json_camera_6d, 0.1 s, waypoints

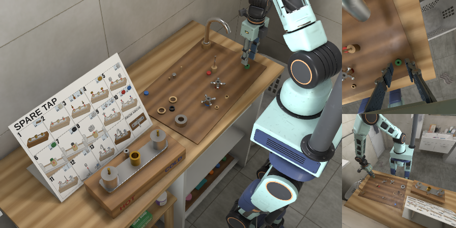R 316 -231 1586, 1 65 76, 71 -54 45, 37. Base. Camera 1126, -1 -65 -76
{"arm": {"position": [0.316, -0.231, 1.586], "rotation": [-0.700, -0.542, 0.465, 0.714, -0.537, 0.449], "gripper": 0.037}, "base": [0.000, 0.000, 0.000]}

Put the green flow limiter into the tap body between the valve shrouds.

{"arm": {"position": [0.314, -0.214, 1.601], "rotation": [-0.704, -0.540, 0.461, 0.710, -0.541, 0.450], "gripper": 0.037}, "base": [0.000, 0.001, 0.000]}
